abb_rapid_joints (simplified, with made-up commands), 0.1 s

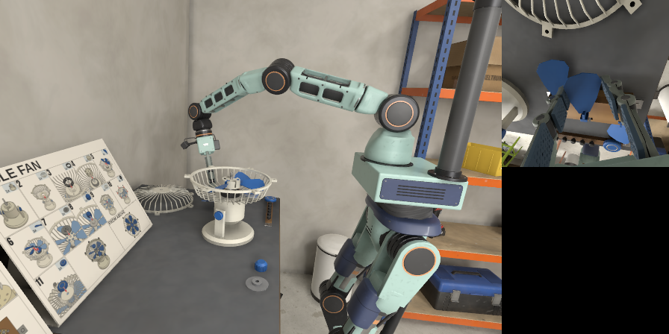R joints 8 72 -24 51 29 79 -45, 594 -154 71, -25 19 -95, 22 -94 -25, 50. Torso joints 427. Base. Camera 369 941 449, 7 -96 -26, -99 -10 7
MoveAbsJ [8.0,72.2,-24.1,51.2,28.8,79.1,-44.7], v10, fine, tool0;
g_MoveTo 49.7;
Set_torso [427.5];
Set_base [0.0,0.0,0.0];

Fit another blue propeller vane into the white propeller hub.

MoveAbsJ [5.5,66.9,-24.2,54.8,27.6,80.9,-43.9], v300, fine, tool0;
g_MoveTo 39.9;
Set_base [-0.1,0.1,0.0];
